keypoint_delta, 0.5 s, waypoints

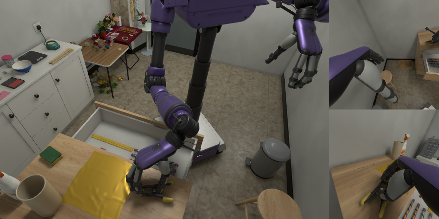R -36 891 360, -7 87 -49, -97 -17 -16, 56, tips 27 38 217, 36 111 217, 7 131 221, -22 116 213, -48 120 191. L 604 554 830, -24 97 -3, -23 -2 97, 168, tips 26 19 216, 37 -182 218, 7 -183 219, -22 -184 213, -49 -181 180. Camera 1118, 3 72 70, 100 -4 0

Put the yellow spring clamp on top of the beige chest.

R498517502509498498500498495t500497500i500503500m500502500r500503500l500503500 L500500500t500500500i500500500m500500500
